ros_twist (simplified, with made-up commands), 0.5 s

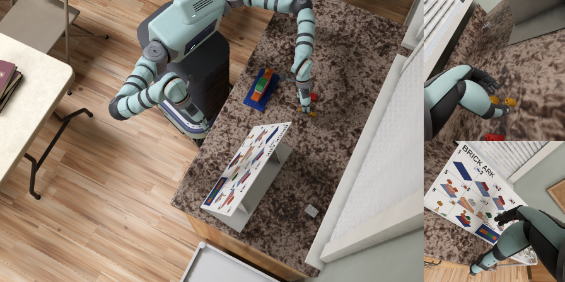R 476 -315 292, 0 0 -100, 100 0 0, 81, tips 13 -10 103, 18 89 104, 3 90 105. L 653 98 52, 0 0 -100, -90 44 0, 33, tips 12 -16 105, 18 -62 105, 3 -62 105. Base. Camera 1010 -648 1870, -27 19 -95, 69 73 -5

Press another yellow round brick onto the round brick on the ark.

right_twist: {linear: {x: 0.000, y: 0.000, z: 0.000}, angular: {x: 0.00, y: 0.00, z: 0.00}}
right_gripper: {position: 0.081}
right_thumb: {thumb_x: 0.000, thumb_y: 0.000, thumb_z: 0.000}
right_index: {index_x: 0.000, index_y: 0.000, index_z: 0.000}
right_middle: {middle_x: 0.000, middle_y: 0.000, middle_z: 0.000}
left_twist: {linear: {x: 0.002, y: 0.003, z: -0.002}, angular: {x: 0.00, y: 0.00, z: 0.00}}
left_gripper: {position: 0.033}
left_thumb: {thumb_x: 0.000, thumb_y: 0.000, thumb_z: 0.000}
left_index: {index_x: 0.000, index_y: 0.000, index_z: 0.000}
left_middle: {middle_x: 0.000, middle_y: 0.000, middle_z: 0.000}
cmd_vel: {linear: {x: 0.000, y: 0.000}, angular: {z: 0.000}}
